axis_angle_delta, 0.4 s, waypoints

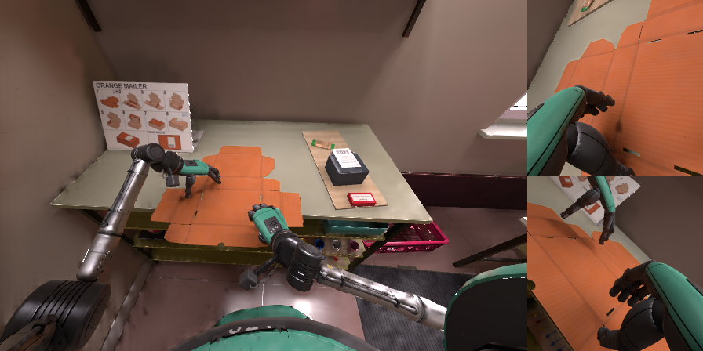R 352 -25 61, 35 15 -92, 88 29 38, 44, tips 15 17 124, 21 76 125, 4 76 125, -12 77 122, -28 79 109. L 531 154 55, -1 5 -100, -52 85 4, 96, tips 15 12 123, 21 -106 124, 4 -106 126, -13 -107 122, -28 -104 102. Base. Head -7 44. Camera 107 -10 549, 68 -9 -73, -12 -99 1

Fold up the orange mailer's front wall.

right position: -3.9 4.7 -1.9; rotation: 0.23 -0.74 0.63 15.9; gripper: 4.4; thumb: 0.0 0.0 0.0; index: -0.1 -0.1 0.0; middle: 0.0 0.1 0.0; ring: 0.0 0.0 0.0; little: 0.0 0.0 0.0
left position: -0.3 -4.5 -0.5; rotation: -0.08 0.03 -1.00 20.4; thumb: 0.0 0.0 0.0; index: 0.0 0.0 0.0; middle: 0.0 0.0 0.0
base: 0.0 0.0 0.0
